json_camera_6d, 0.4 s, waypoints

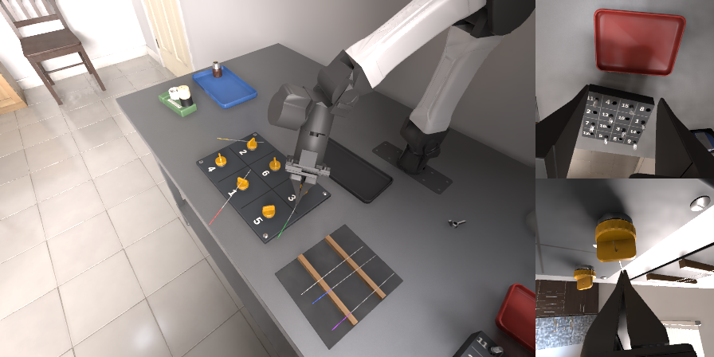R 66 45 563, -21 96 19, 96 24 -12, 0. L 435 174 318, -3 64 76, 59 63 -51, 75. Camera 496, -1 -66 -75
{"right": {"position": [0.066, 0.045, 0.563], "rotation": [0.163, -0.155, 0.974, 0.964, 0.236, -0.124], "gripper": 0.000}, "left": {"position": [0.435, 0.174, 0.318], "rotation": [0.810, -0.432, 0.396, 0.585, 0.631, -0.509], "gripper": 0.075}}

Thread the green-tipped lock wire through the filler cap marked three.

{"right": {"position": [0.072, 0.032, 0.577], "rotation": [0.165, -0.155, 0.974, 0.963, 0.238, -0.125], "gripper": 0.000}, "left": {"position": [0.435, 0.174, 0.318], "rotation": [0.810, -0.432, 0.395, 0.585, 0.630, -0.510], "gripper": 0.075}}
